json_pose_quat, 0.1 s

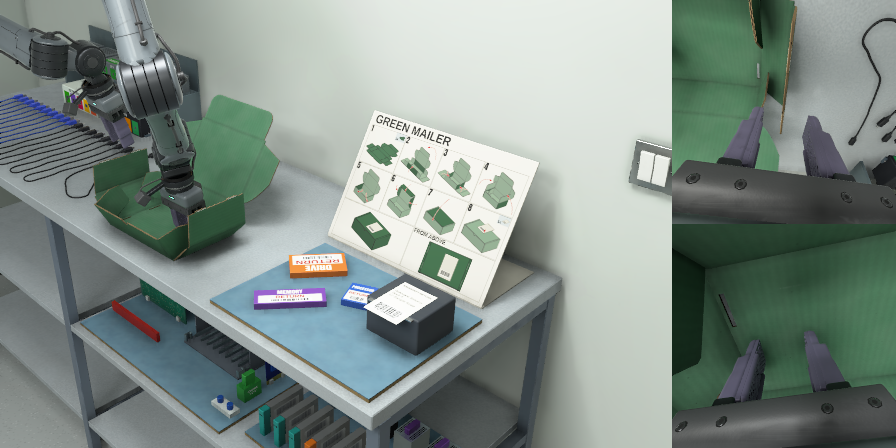R 208 -153 867, 13 2 -99, -19 98 0, 44. L 169 92 1027, 28 3 -96, -9 100 0, 44. Base. Camera -453 -1580 1701, 53 71 -47, 80 -60 1
{"right": {"position": [0.208, -0.153, 0.867], "rotation": [0.068, -0.095, 0.993, 0.006], "gripper": 0.044}, "left": {"position": [0.169, 0.092, 1.027], "rotation": [0.142, -0.044, 0.989, 0.008], "gripper": 0.044}, "base": [0.000, 0.000, 0.000]}

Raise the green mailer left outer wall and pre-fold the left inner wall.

{"right": {"position": [0.204, -0.153, 0.893], "rotation": [0.069, -0.094, 0.993, 0.007], "gripper": 0.007}, "left": {"position": [0.173, 0.087, 1.034], "rotation": [0.118, 0.068, 0.991, 0.016]}}
